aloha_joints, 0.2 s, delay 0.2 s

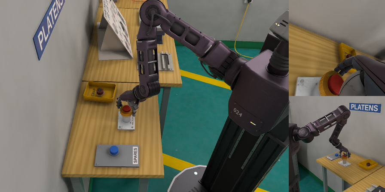R joints -39 130 -10 134 -131 62 -21, 327 -395 926, -1 0 -100, 23 -97 0, 63, tips 13 2 105, 20 77 105, 5 77 105, -8 33 56, -18 33 50. Torso joints 691. Base. Camera 794 210 1758, -49 -52 -70, -77 64 6
[-0.688, 2.275, -0.169, 2.331, -2.282, 1.091, -0.359, 0.78, 0.013, 0.002, 0.105, 0.020, 0.077, 0.105, 0.005, 0.077, 0.105, -0.008, 0.033, 0.056, -0.018, 0.033, 0.050, 0.691, 0.000, 0.000, 0.000]

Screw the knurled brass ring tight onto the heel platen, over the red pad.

[-0.512, 2.199, -0.430, 2.390, -2.767, 0.923, -0.604, 0.78, 0.013, 0.002, 0.105, 0.021, 0.077, 0.105, 0.005, 0.076, 0.105, -0.008, 0.033, 0.056, -0.018, 0.033, 0.050, 0.692, 0.000, 0.000, 0.000]
